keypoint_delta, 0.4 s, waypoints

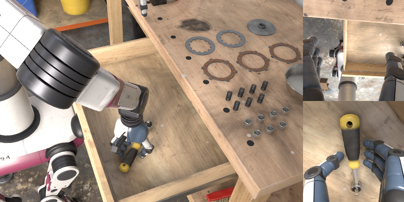R -34 826 566, 0 100 1, -92 0 40, 40, tips 0 -28 145, 23 27 146, 0 29 147, -23 27 146. L -36 570 986, 0 100 0, 37 0 -93, 126, tips 0 76 145, 23 -74 147, 0 -74 147, -23 -74 147. Camera 844, 2 73 68, 100 -3 0

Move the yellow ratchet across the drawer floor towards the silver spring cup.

R499474500507500497494500503t500497500i500504500m500502500r500503500 L500500500
